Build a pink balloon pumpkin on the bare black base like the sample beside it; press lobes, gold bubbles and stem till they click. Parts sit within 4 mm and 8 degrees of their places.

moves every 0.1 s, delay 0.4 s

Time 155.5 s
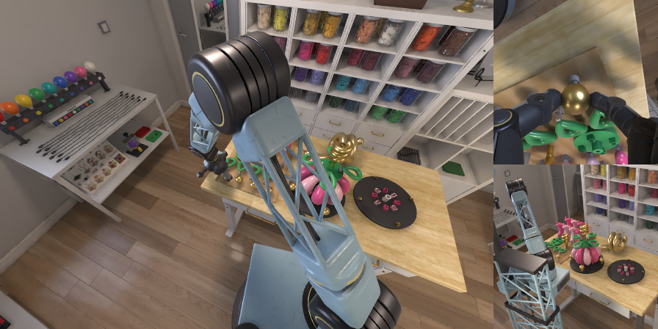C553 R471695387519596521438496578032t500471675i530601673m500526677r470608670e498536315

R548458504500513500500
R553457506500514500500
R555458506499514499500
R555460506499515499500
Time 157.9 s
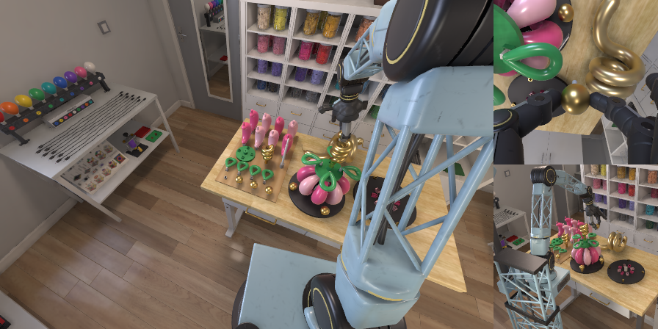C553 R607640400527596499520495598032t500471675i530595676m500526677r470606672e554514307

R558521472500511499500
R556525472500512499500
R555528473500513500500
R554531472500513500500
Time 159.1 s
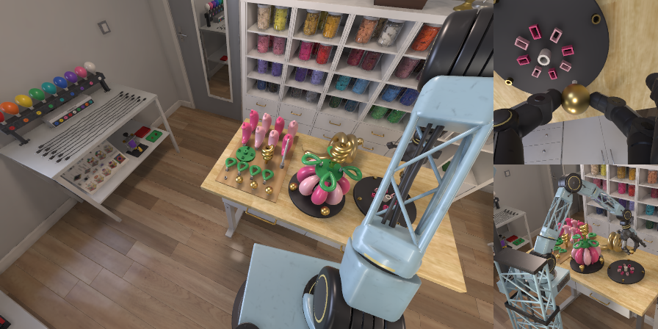C553 R678672368524596486563495577032t500471675i530595676m500526677r470606672e587530325

R516518491501505499500
R507510496
hold
hold
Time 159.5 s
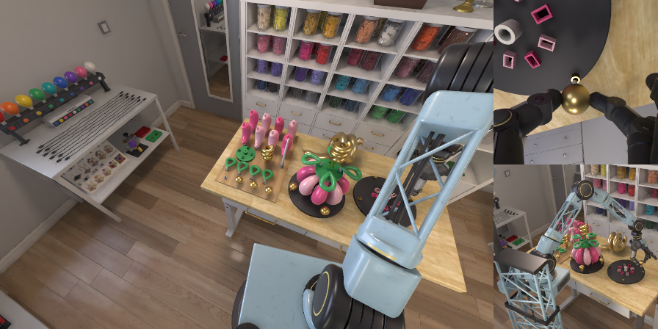C553 R696687359521596481576496565032t500471675i530595676m500526677r470606672e602543332

hold
hold
R500500500
hold
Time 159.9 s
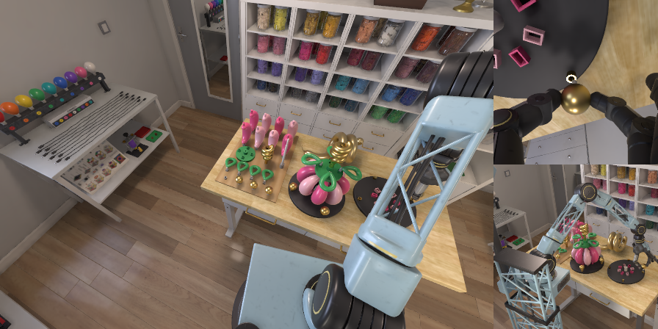C553 R699691357521596482578495562033t500471675i530595676m500527677r470606672e607548334

R498501498501500499500
R497502496
R497503496502500499500
R499504498
R500504499
R500505500
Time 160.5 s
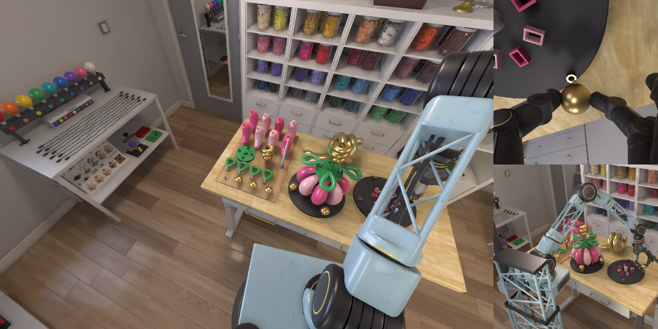C553 R699691357521596482578494563033t500471675i530595676m500527677r470606672e606547334

R500505500
R500505500
R500504500
R500505500
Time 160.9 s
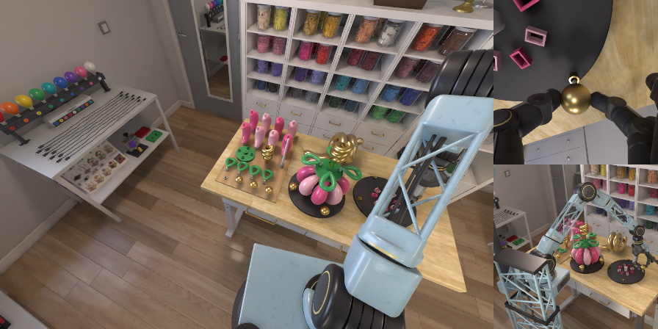C553 R698693356522596484578493562033t500470675i530595676m500527677r470606672e607547333

R500504500
hold
hold
Rt500511497m500484496
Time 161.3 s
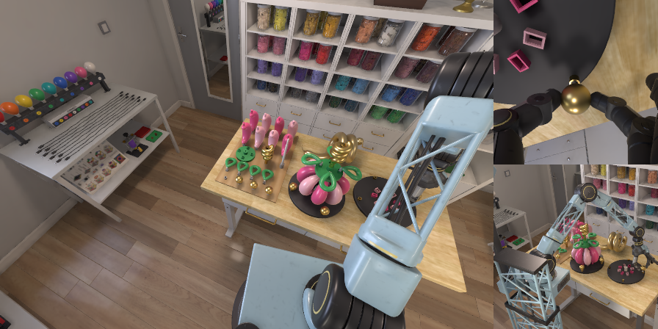C553 R698695356522596484578493562033t500470675i530595676m500527677r470606672e607548334

Rt500504499m500494499r500501500
Rt500499500m500499500
Rm500500499
Rt500499500m500500499r500501500
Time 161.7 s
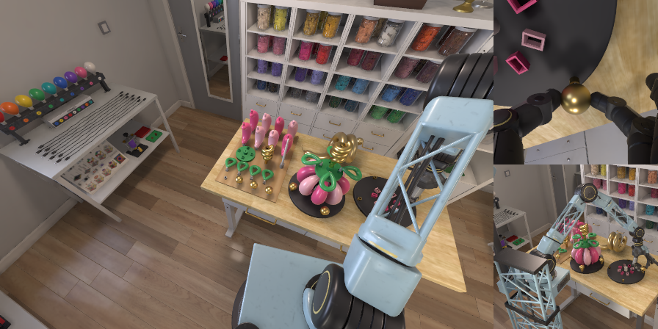C553 R699696356522596484578493562034t500470675i530595676m500527677r470606672e608548334

Rt500499500m500500499
Rt500497500m500502500r500499501
Rm500502500
Rm500502500
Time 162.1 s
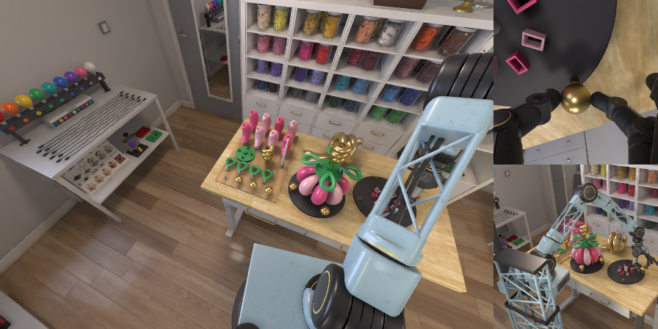C553 R698696356522596484578493562037t500469676i530595676m500529678r470607671e607548334

Ri500511494r500507495
Ri500519490r500512491
R500498500i500520488m500501500r500510493
R500495500t500501500i500521485m500500501r500516487
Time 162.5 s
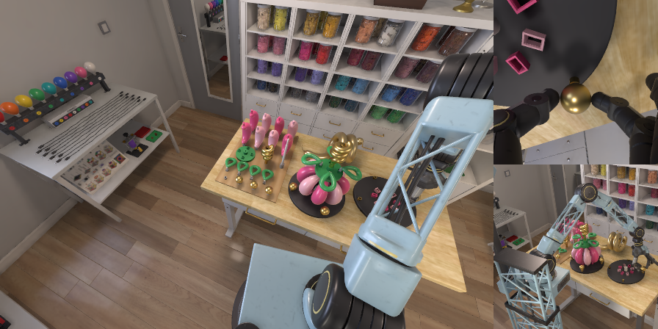C553 R698696356522596484578493562042t500466676i530595676m500531678r470606672e607548334

R500490500501500501500t500505500m500496500
R500487500503500502500
R500487499504500503500t500505500m500495500
R500489499504500504500t500505500m500496500
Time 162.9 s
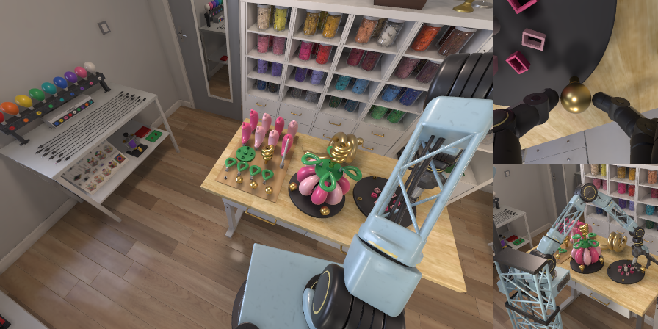C553 R698695356522596484578493562043t500466676i530614666m500532678r470613667e607548334

R500491499505500504500t500505500m500496500
R500492500505500504500t500505500m500495500
R500494499505500504500t500505500
R500496500504500504500t500505500m500496500
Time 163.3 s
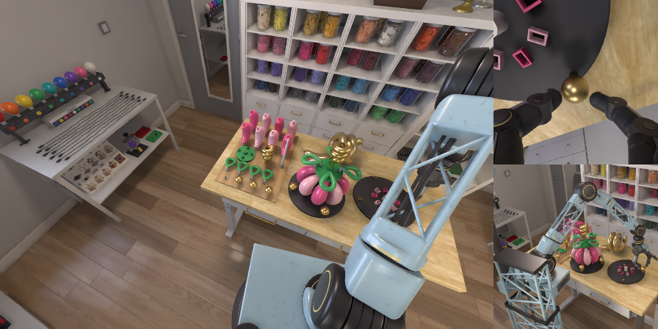C553 R698691356519597488578493562034t500471676i530623658m500528678r470620661e608544330

R501497499504500503500t500505500m500496500
R501498499503501503500t500505500m500496500
R500498500503501502500t500504500m500496500
R500499500502500502500t500504500m500496500
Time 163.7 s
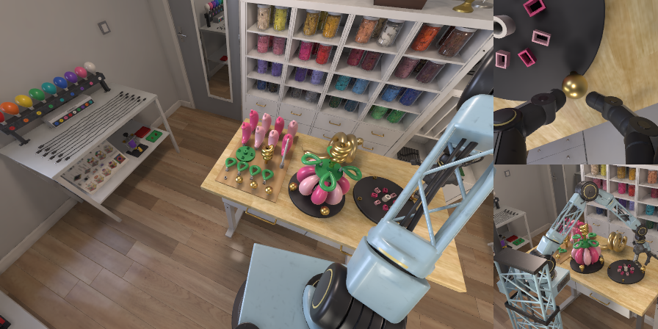C553 R698688356514599494578493562024t500476676i530623658m500523678r470621661e612541323

R500500500t500504500m500496500
R500501500t500504500m500496500
R499504500t500501500m500499500
R499506500t500504498i500499500m500493497r500503498
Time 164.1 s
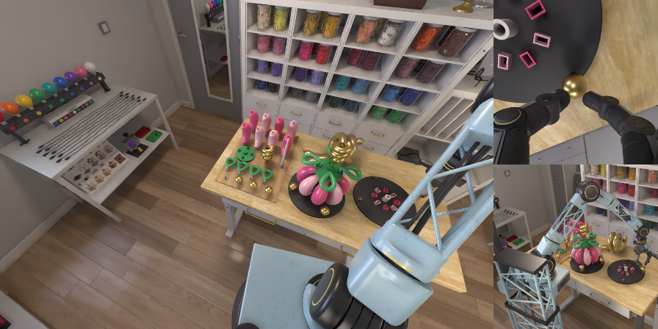C553 R698687356510599498579493561013t500481676i530623658m500518678r470621661e616539318

R500507499t500501500i500501499m500498500r500504496
R500507500t500503499i500501499m500495498r500503497
R499508500t500503499i500500499m500496499r500498502
R499511499i500499501r500493506
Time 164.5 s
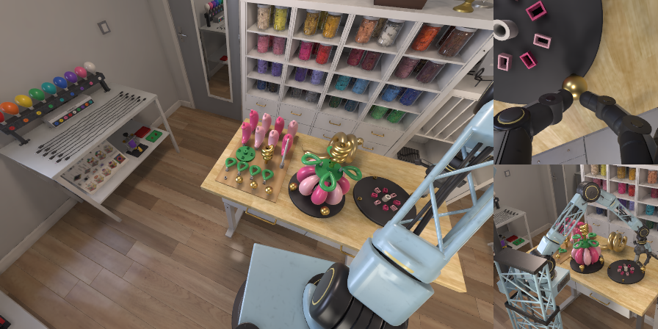C553 R698688356509600499579493561007t500484676i530623658m500515678r470621661e616540318

R499513499i500498501
R499515500r500497503
R499516500r500498501
Ri500496503
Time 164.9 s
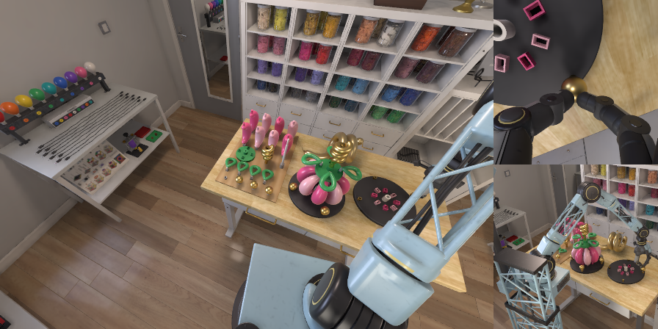C553 R699689356510599499579493561002t500486675i530618662m500511675r470621660e618541319

Rr500500499
hold
R499514499
R499511499t500500501i500501499m500499501r500507494
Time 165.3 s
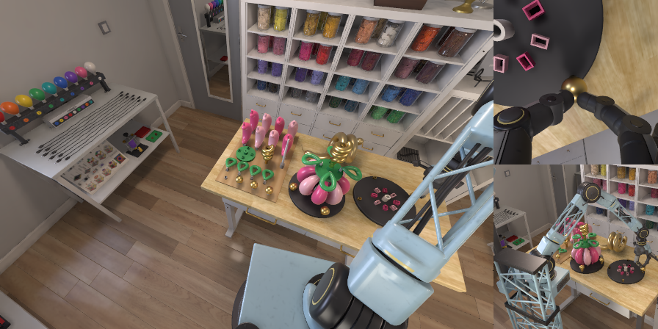C553 R699690357510599499579492561003t500486674i530618662m500512675r470616664e618541320

R499507499t500494501i500506495m500506502r500508494
R499504499t500490501i500510492m500510503r500507494
R499501499t500489501m500512503r500507495
R500499499t500490501i500506495m500512503r500506495
R500498500t500496500m500505501r500507494
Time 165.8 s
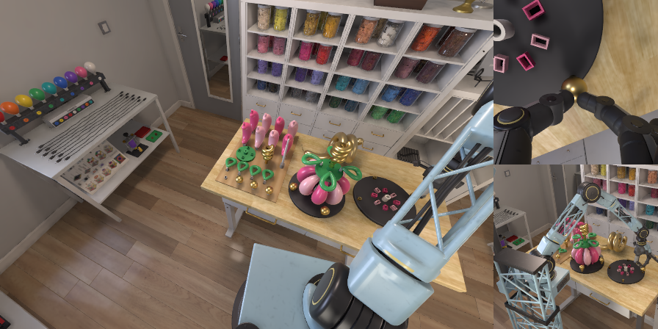C553 R699690356510599499579493561003t500486674i530614665m500512675r470612667e618541319

R500499500t500499500m500501500
Rm500499500
R500500500t500498500m500502500r500502498
R498495500t500494500m500505500
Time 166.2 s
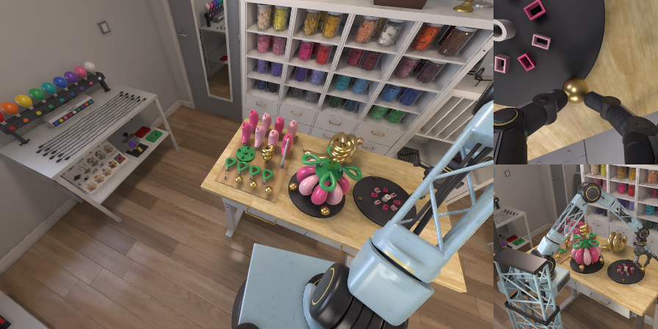C553 R698690356510600499579493561025t500475676i530624657m500523678r470621660e617541319

R495488499500501500500t500491500m500509500
R485478498500504499500t500488500m500511500
R473471496499506499500t500490500m500510500
R460463495499508499500
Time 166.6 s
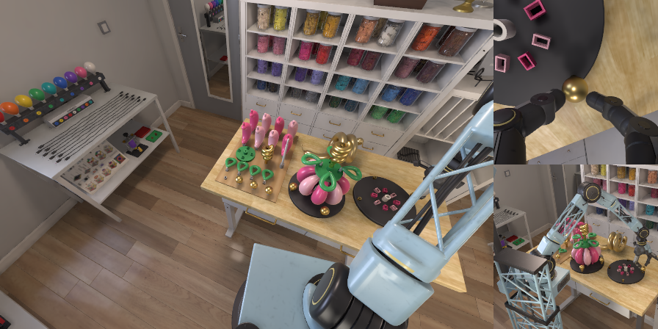C553 R698690356509600499579493561027t500474676i530625657m500524678r470623659e617541319

R452459493498510500500t500496500
R447457492498512500500
R445459492498513500500
R443462492497513500500
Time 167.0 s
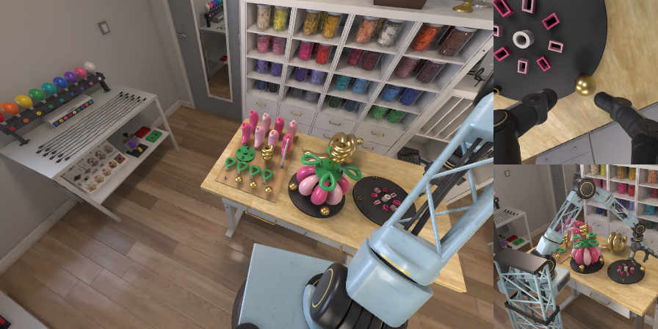C553 R688678354511599498583492555051t500462676i530625657m500536678r470623659e605531315

R442464492497512500500
R440468492497513500500
R438472492497514500500
R436477492497515501500
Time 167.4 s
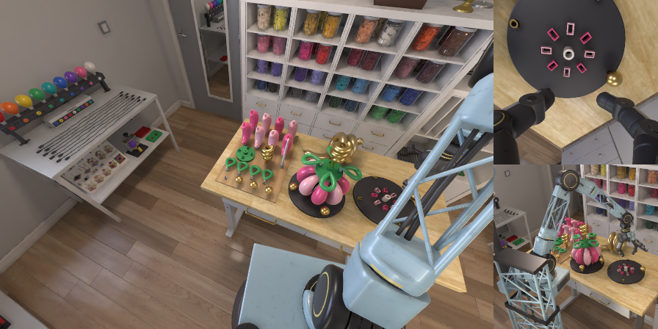C553 R669663351511599495591492541054t500461676i530625657m500537678r470623659e589520309

R435480492497515501500
R434482492497517501500
R434483492497519501500
R434484494496519501500
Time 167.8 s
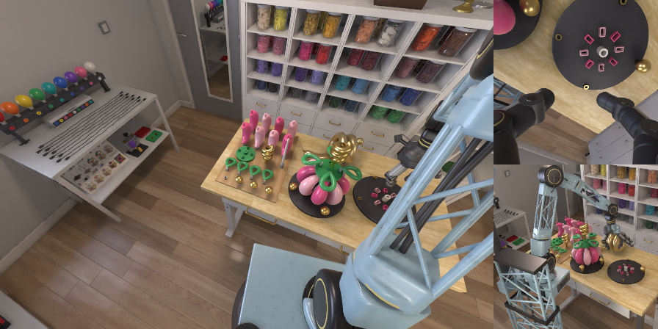C553 R644650348510599490597492523054t500461676i530625657m500538678r470623659e571510296

R434485495496519502500
R433487497497518502500
R432490498497517502500
R431494502497514502500
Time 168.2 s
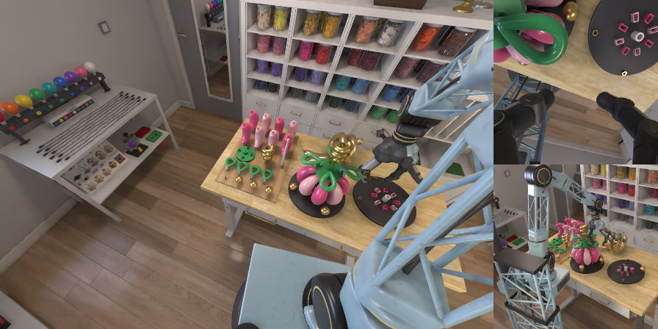C553 R616643344507599485600493499054t500461676i530625657m500538678r470623659e561504280

R431499506498512502500
R432504509499509502500
R432507510499508502500
R433513513499507501500
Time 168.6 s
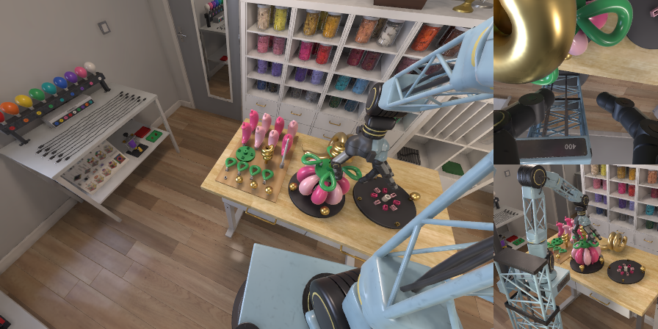C553 R585637343501598480596493472054t500460676i530625657m500538678r470623659e558502267

R435518516499507501500
R439526518499508502500
R444534519499509502500e471512540
R453544521499512502500
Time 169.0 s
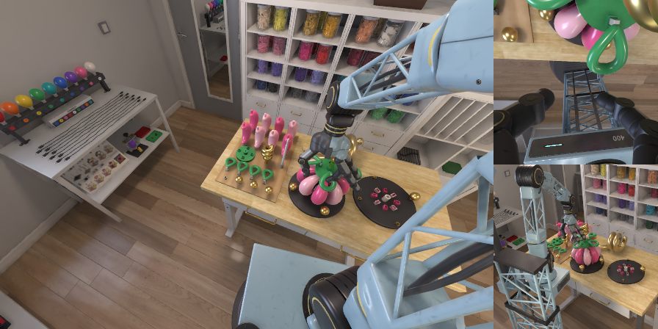C553 R561639346498598478592493462054t500460676i530625657m500538678r470623659e555502268

R463553522499515503500
R477560522499518503500
R489563521499519503500
R497559518500518503500
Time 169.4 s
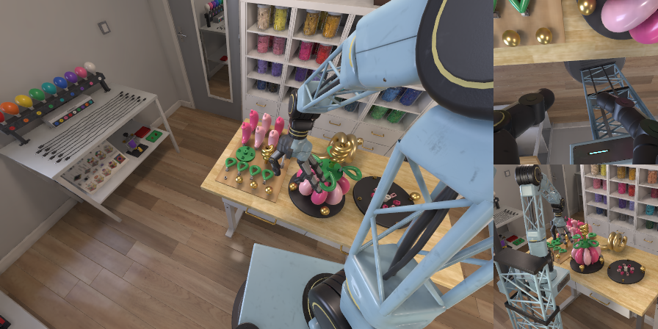C553 R536651353495597477587493451054t500460676i530625657m500538678r470623659e545505281

R501551514500516502500
R503537509500511501500
R503524505501506501500
R501512502
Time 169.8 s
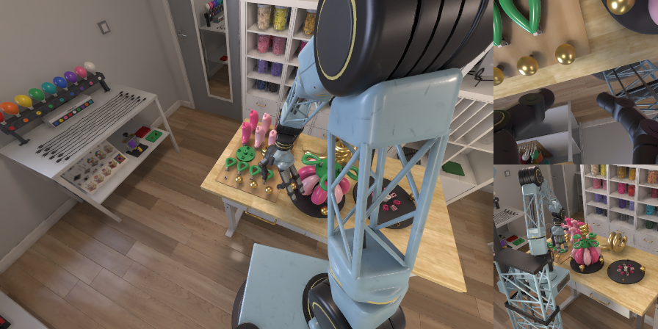C553 R527675361486596476572493431054t500460676i530625657m500538678r470623659e534515304

hold
R500500500500500500500
R500500500
hold
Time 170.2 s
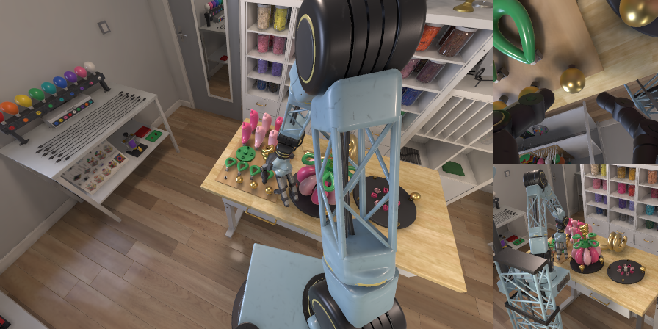C553 R528689364482596478563494422054t500460676i530625657m500538678r470623659e533524319

R500501500
R500504500
R499509500501500500500
R498514500
R498517500t500501500m500499500r500502498
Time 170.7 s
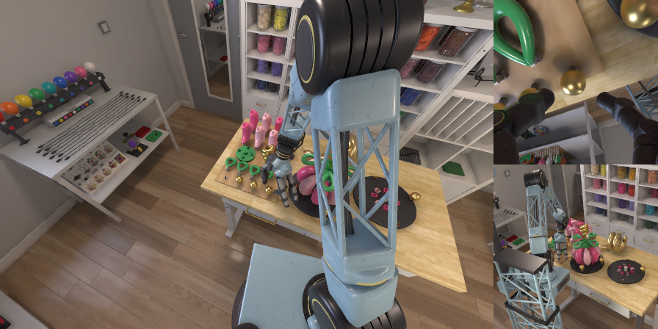C553 R528689365482596478563494422054t500460676i530625657m500538678r470623659e533524319

R499516501t500505500m500495500
R500513500t500508500m500492500
R500507500t500511500m500489500
Rt500501500m500498500
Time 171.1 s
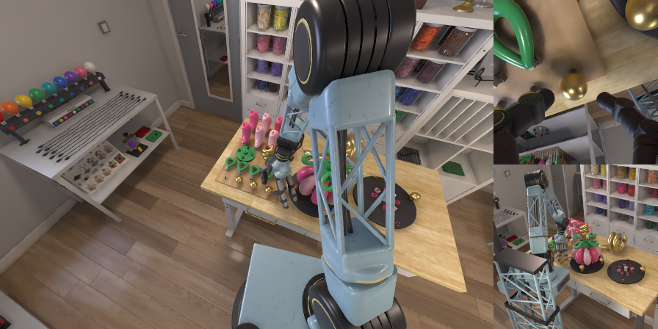C553 R527694365482596479563495422054t500460676i530625657m500538678r470623659e532527323

Rt500505499i500497503m500492498r500501499
Rt500509497i500493506m500485495r500497502
Rt500515496m500479493r500493505
Ri500492506r500492506
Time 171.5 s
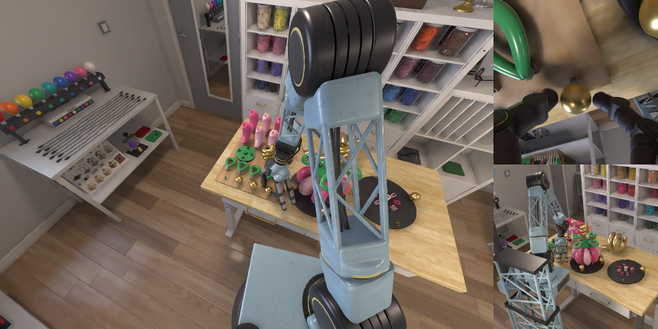C553 R527698365482596479563495422041t500467676i530625657m500531678r470622659e532529326

Ri500492506r500495504
Ri500492506r500498501
Ri500492505r500499500
Ri500492505
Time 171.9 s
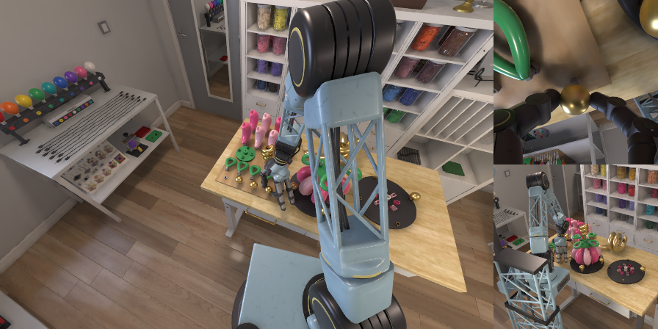C553 R527698365482596479563495422034t500469675i530620661m500526677r470616664e532529326

R500499500i500492505r500495503
R500495500i500492505r500493504
R500490499i500492505r500492504
R499483499
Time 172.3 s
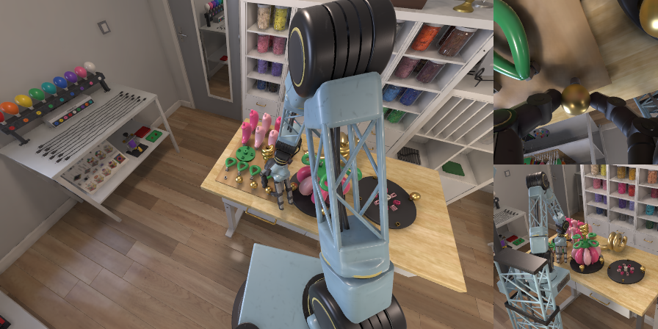C553 R527698365482596479563495422032t500471675i530611668m500526677r470608670e532529326

R498476499r500496502
R495465496i500499500r500495502
R494454492500501500500
R498445486
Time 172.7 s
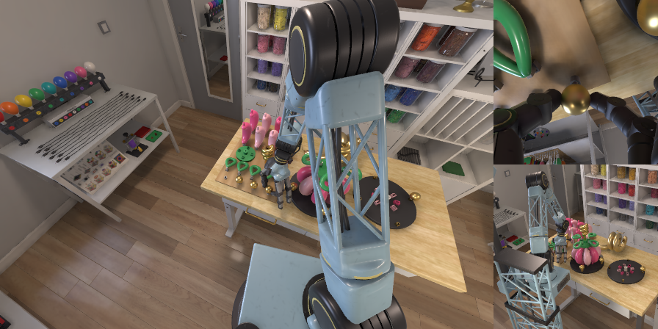C553 R527696364482596479562495422032t500471675i530600674m500526677r470601674e532527323

R504441482500501500500i500498501
R514443478499502500500
R523447476499502500500
R532451473499502500500
